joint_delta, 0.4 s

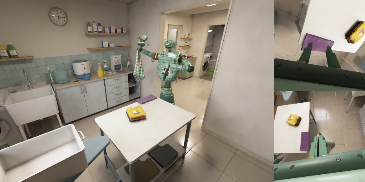R joints 125 54 -69 106 134 -130 -82, 454 -279 1467, 67 0 -74, 0 -100 0, 2. L joints 75 45 -77 123 89 -109 20, 458 168 1089, 43 -1 -90, 90 1 43, 39. Torso joints 439. Base. Camera 1911 1006 1637, -68 -62 -40, -67 74 -2

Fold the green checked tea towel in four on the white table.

R499501500499499500499498 L500499500499500500500500 B503551433
